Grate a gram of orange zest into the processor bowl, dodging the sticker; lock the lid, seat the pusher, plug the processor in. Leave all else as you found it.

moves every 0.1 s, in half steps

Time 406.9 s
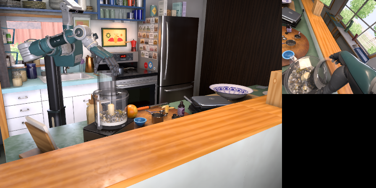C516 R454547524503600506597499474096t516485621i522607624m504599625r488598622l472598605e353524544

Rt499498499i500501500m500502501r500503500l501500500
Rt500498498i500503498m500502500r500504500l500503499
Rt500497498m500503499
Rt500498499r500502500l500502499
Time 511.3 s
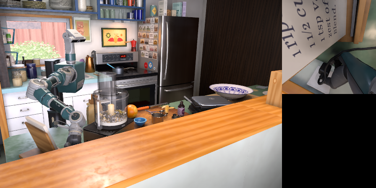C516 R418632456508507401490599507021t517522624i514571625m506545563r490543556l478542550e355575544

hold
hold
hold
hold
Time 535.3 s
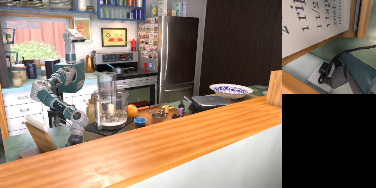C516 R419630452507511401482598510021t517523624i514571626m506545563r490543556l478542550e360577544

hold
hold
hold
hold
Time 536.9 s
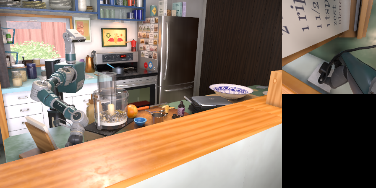C516 R419630452507511401482598510021t518523624i514571626m506545563r490543556l478542550e360577544

hold
hold
hold
hold
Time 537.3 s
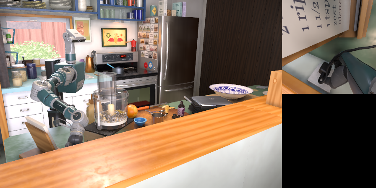C516 R419630452507511401482598510021t518523624i514571626m506545563r490543556l478542550e360577544

hold
hold
hold
hold
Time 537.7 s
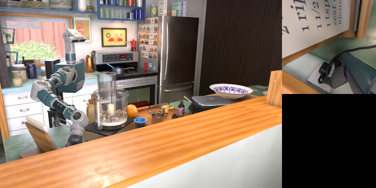C516 R419630452507511401482598510021t518523624i514571626m506545563r490543556l478542550e360577544

hold
hold
hold
hold
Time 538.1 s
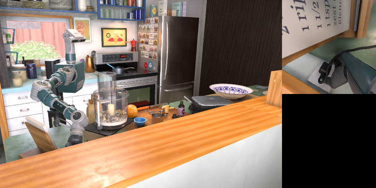C516 R419630452507511401482598510021t518523624i514571626m506545563r490543556l478542550e360577544

hold
hold
hold
hold
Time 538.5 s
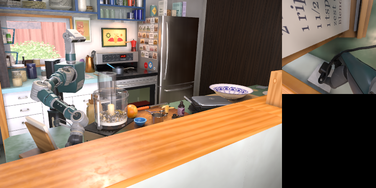C516 R419630452507511401482598510021t518523624i514571626m506545563r490543556l478542550e360577544

hold
hold
hold
hold
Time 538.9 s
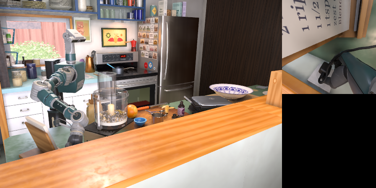C516 R419630452507511401482598510021t518523624i514571626m506545563r490543556l478542550e360577544

hold
hold
hold
R488494504
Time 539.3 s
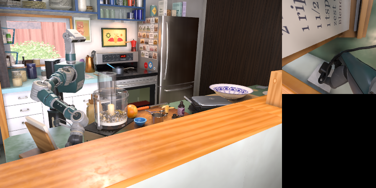C516 R419630452507511401482598510021t518523624i514571626m506545563r490543556l478542550e360577544

R488494514
R491494521
R496494524
R499496516
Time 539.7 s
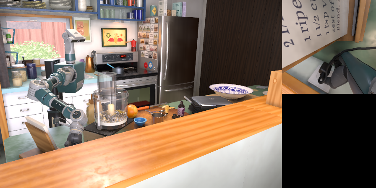C516 R418630456508511401481598510021t518523624i514571626m506545563r490543556l478542550e357576544

hold
hold
R498498503
hold
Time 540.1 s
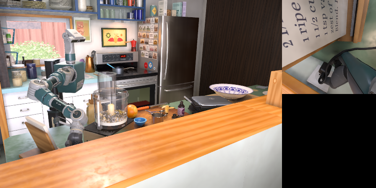C516 R418630456509512401481598510021t518522624i514571626m506545563r490543556l478542550e357575544

hold
R499498502
hold
hold
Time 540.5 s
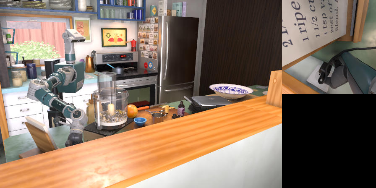C516 R419630456509512401481598510021t518522624i514571626m506545563r490543556l478542550e357576544

hold
hold
hold
hold
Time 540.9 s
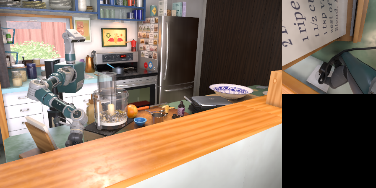C516 R419630456509512401481598510021t518522624i514571625m506545563r490543556l478542550e357575544

hold
hold
hold
hold
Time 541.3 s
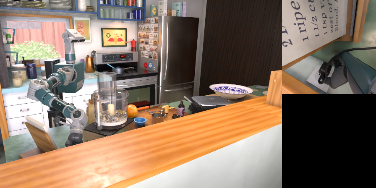C516 R419630456509512401481598510021t518522624i514571625m506545563r490543556l478542550e357575544

hold
hold
hold
hold
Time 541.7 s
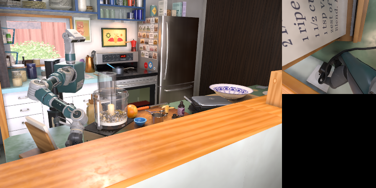C516 R419630456509512401481598510021t518522624i514571626m506545563r490543556l478542550e357575544

hold
hold
hold
hold
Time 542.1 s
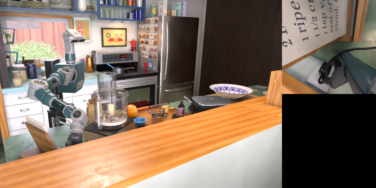C516 R419630456509512401481598510021t518522624i514571626m506545563r490543556l478542550e357575544

hold
hold
hold
hold
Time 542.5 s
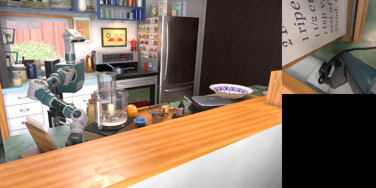C516 R419630456509512401481598510021t518522624i514571626m506545563r490543556l478542550e357575544

hold
hold
hold
hold
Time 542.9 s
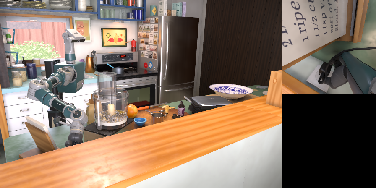C516 R419630456509512401481598510021t518522624i514571626m506545563r490543556l478542550e357575544

hold
hold
hold
hold
